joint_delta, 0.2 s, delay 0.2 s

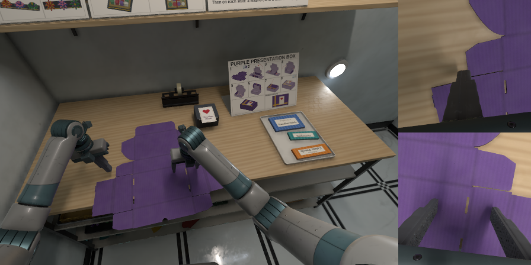R joints 26 2 -42 96 18 -100 37, 563 24 846, 19 12 -98, 16 -98 -9, 90. L joints 22 30 -13 93 43 -104 25, 576 355 855, 2 -15 -99, 16 -98 15, 0. Torso joints 855. Base. Camera 133 -4 1577, 65 -5 -76, -7 -100 0

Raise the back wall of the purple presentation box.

R326509283670124596652500 L515506601382664545384500 B500500500
